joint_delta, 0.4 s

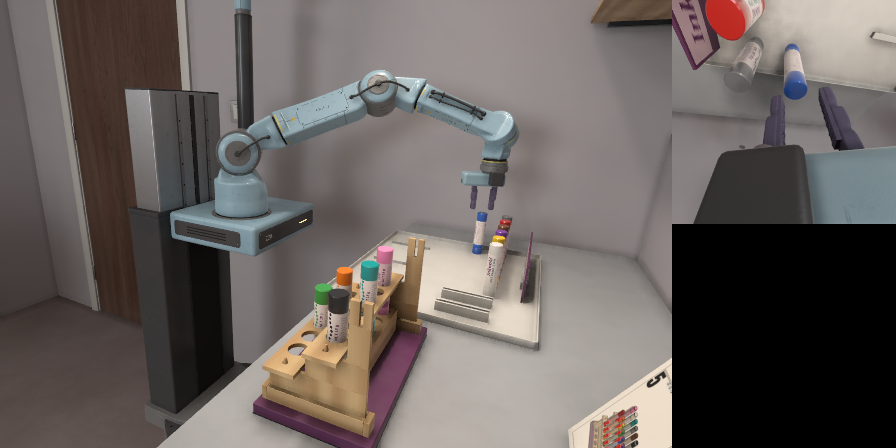R joints -32 62 -31 55 6 82 51, 701 226 142, 1 0 -100, -94 -34 -1, 35. Torso joints 590. Base. Camera 768 -894 382, -40 87 -28, 90 43 4

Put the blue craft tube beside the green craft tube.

R485513445500546522639500 B500500500
